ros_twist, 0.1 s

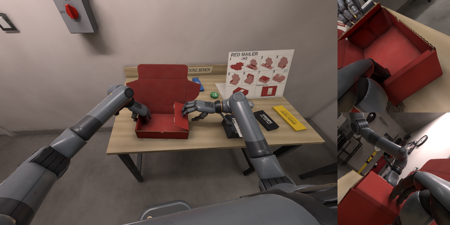R 516 -192 92, 17 59 -79, 22 76 61, 51, tips 16 12 123, 27 80 125, 6 81 125, -16 81 121. L 583 67 22, 3 13 -99, 14 98 14, 28, tips 16 -24 123, 26 -69 125, 6 -69 124, -15 -69 120. Base. Head -10 50. Camera 123 -14 620, 64 -11 -76, -17 -98 0

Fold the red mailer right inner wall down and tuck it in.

right_twist: {linear: {x: 0.019, y: 0.049, z: -0.024}, angular: {x: -0.59, y: 0.13, z: 0.02}}
right_gripper: {position: 0.052}
right_thumb: {thumb_x: 0.000, thumb_y: 0.000, thumb_z: 0.000}
right_index: {index_x: 0.000, index_y: 0.000, index_z: 0.000}
right_middle: {middle_x: 0.000, middle_y: 0.000, middle_z: 0.000}
right_ring: {ring_x: 0.000, ring_y: 0.000, ring_z: 0.000}
left_twist: {linear: {x: 0.000, y: 0.000, z: 0.000}, angular: {x: 0.00, y: 0.00, z: 0.00}}
left_gripper: {position: 0.036}
left_thumb: {thumb_x: 0.000, thumb_y: 0.000, thumb_z: 0.000}
left_index: {index_x: 0.000, index_y: 0.000, index_z: 0.000}
left_middle: {middle_x: 0.000, middle_y: 0.000, middle_z: 0.000}
left_ring: {ring_x: 0.000, ring_y: 0.000, ring_z: 0.000}
cmd_vel: {linear: {x: 0.000, y: 0.000}, angular: {z: 0.00}}
head: {pan: 0.00, tilt: 0.00}
